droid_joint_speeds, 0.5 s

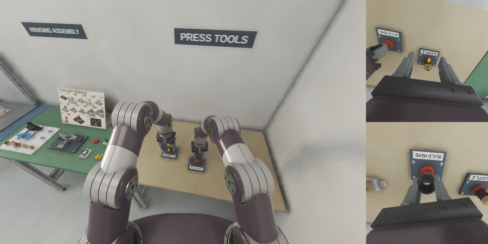R joints -12 50 23 74 0 33 7, 514 -91 96, 1 0 -100, -9 100 0, 35. L joints -13 39 10 91 0 39 2, 497 92 201, 1 -1 -100, 17 98 0, 60. Torso joints 838. Base. Camera 26 1 868, 72 1 -70, 1 -100 0

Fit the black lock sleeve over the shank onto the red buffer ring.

[0.00, 0.14, 0.02, -0.08, 0.00, -0.07, 0.00, 0.74, 0.00, 0.00, 0.00, 0.00, 0.00, 0.00, 0.00, 0.36, 0.000, 0.000, 0.000, 0.000]
